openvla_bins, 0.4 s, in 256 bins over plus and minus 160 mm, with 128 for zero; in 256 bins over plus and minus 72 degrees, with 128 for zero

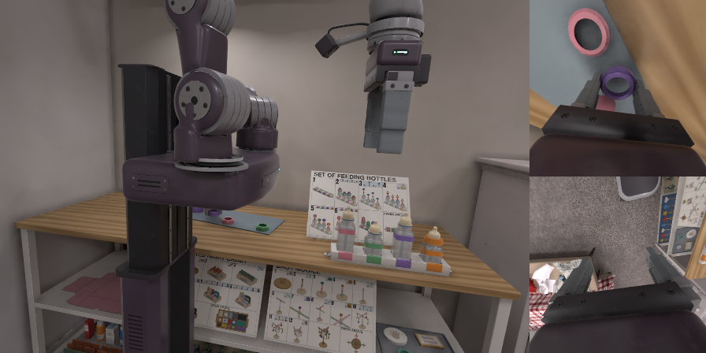R 163 -49 404, -5 98 17, 18 -16 97, 94. L -243 166 1352, -6 98 18, -90 3 -44, 57. Base. Camera 455, 5 -98 -17

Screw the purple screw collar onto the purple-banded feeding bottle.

128 128 128 128 128 128 255 183 87 94 128 122 127 127 128 128 128
